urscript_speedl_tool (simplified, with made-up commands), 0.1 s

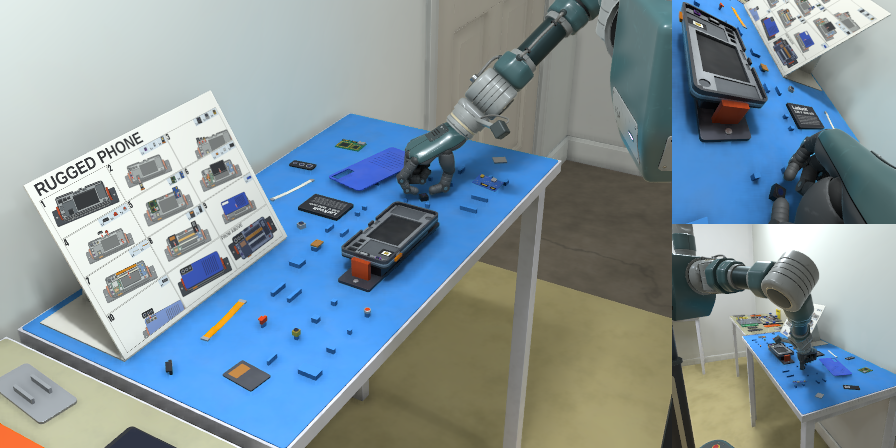R 134 792 1459, -14 99 -3, -96 -14 -23, 10, tips 17 29 106, 18 65 108, 6 43 74, -10 40 66, -22 39 59. Base. Camera 799, -2 50 86, 100 3 0

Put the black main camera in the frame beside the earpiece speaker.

speedl(in_tool([-0.002, 0.000, 0.016, 0.00, 0.00, 0.00]), a=5)
rq_move(229)
set_thumb([0.000, 0.000, 0.000])
set_index([0.000, 0.000, 0.000])
set_middle([0.000, 0.000, 0.000])
set_ring([0.000, 0.000, 0.000])
set_little([0.000, 0.000, 0.000])
set_base([0.000, 0.000, 0.00])
